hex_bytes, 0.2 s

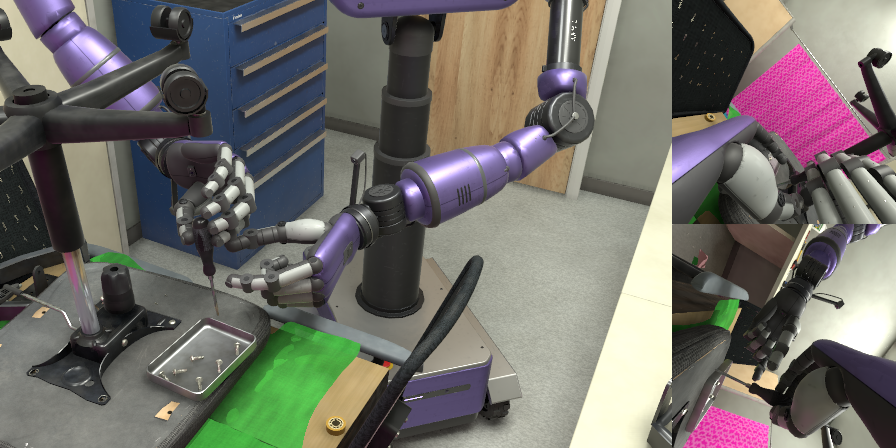R -218 700 1116, -8 9 -99, 98 -19 -9, 26, tips 26 56 217, 36 107 220, 7 109 219, -21 102 213, -48 106 191. L -158 760 1114, -99 5 -13, -14 -12 98, 45, tips 27 -33 218, 27 -132 220, 11 -76 130, -17 -71 116, -37 -68 104. Camera 1605, 1 52 86, 100 -2 0

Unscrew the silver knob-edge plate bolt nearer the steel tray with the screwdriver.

800800800800800800EE88008008008008008008008008008008008008008008008047A47E78397738B9BBE800800800800800800800800800800800800800800800
